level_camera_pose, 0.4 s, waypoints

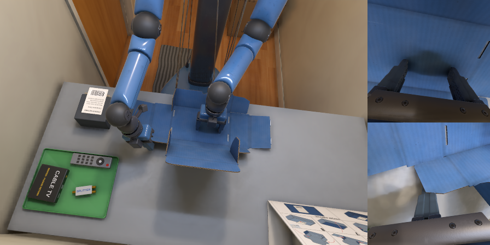R -87 858 287, 37 92 -13, 92 -38 -9, 0. L 143 879 376, -2 99 -14, 99 0 -13, 80. Base. Camera 896, 4 91 41, 100 -5 0
R478714322537592487592462491000 L536720344498599486599500487080 B500500500

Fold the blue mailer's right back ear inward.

R484716340537593491592462490000 L536723344498599486599500486080
